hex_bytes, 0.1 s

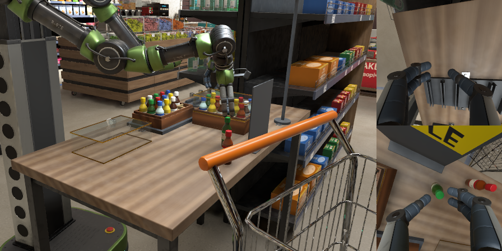R 141 317 1093, 13 98 -18, -8 -17 -98, 32, tips 0 -25 145, 12 24 147, -12 24 146. L 134 371 1726, -12 99 10, 73 16 -66, 32, tips 0 26 145, 12 -24 147, -12 -24 147. Base. Camera 1283, 1 32 95, 100 -3 0

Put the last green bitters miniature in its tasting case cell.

7E27DA89D7E27FA7F9CB28008348018007C78068007CF800800800800800800800BDB800800800800800800800800800800800800
